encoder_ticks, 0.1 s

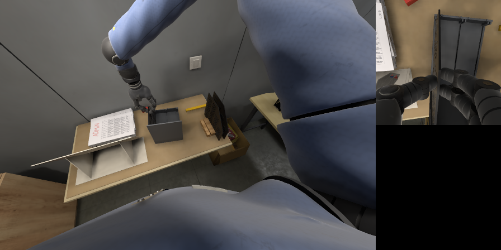R joints 115 -5 -122 101 -57 19 -81, 642 185 1153, 0 -7 -100, 9 -99 7, 0, tips 0 -12 176, 15 11 178, -15 10 178. Torso joints 926. Base. Head -5 56. Camera 127 -8 1730, 55 -5 -83, -9 -100 0
3351,1987,661,3198,1404,2260,1123,0,0,-12,176,15,11,178,-15,10,178,926,0,0,2048,1991,2686

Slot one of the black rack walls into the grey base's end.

3349,1986,660,3198,1404,2257,1124,5,0,-15,176,15,14,178,-15,14,178,926,0,0,2048,1991,2686
